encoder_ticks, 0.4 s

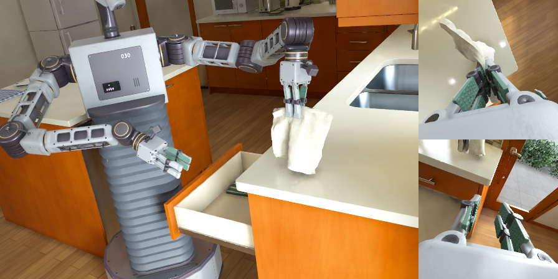R joints 61 28 -84 107 -160 37 50, 583 150 948, 58 69 -44, 77 -64 0, 41. L joints 80 46 -47 54 70 -104 35, 712 500 1103, 14 -15 -98, 54 -82 20, 3. Torso joints 346. Camera 1808 94 1546, -91 12 -39, 19 97 -14
2747,2368,1096,3262,231,2466,2614,41,2954,2576,1509,2658,2849,860,2443,3,346

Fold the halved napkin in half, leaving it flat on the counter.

2747,2368,1096,3262,231,2466,2614,41,2941,2578,1528,2676,2846,856,2593,2,346
